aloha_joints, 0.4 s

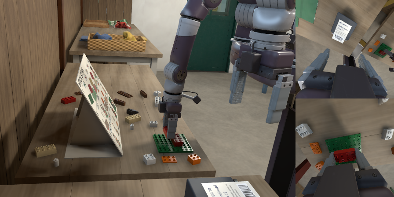R joints -26 39 64 64 0 12 22, 367 -39 56, 1 0 -100, 7 -100 0, 62. L joints 38 11 12 130 0 26 -18, 280 363 322, 0 0 -100, 35 -94 0, 94. Torso joints 802. Base. Camera 560 877 525, -11 -93 -35, -99 9 7
[0.671, 0.195, 0.216, 2.267, 0.001, 0.461, -0.311, 1.00, -0.453, 0.689, 1.116, 1.122, 0.002, 0.206, 0.382, 0.66, 0.802, 0.000, 0.000, 0.000]

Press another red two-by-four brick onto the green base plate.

[0.671, 0.195, 0.216, 2.267, 0.001, 0.461, -0.311, 1.00, -0.452, 0.755, 1.103, 1.075, 0.002, 0.199, 0.381, 0.56, 0.802, 0.000, 0.000, 0.000]
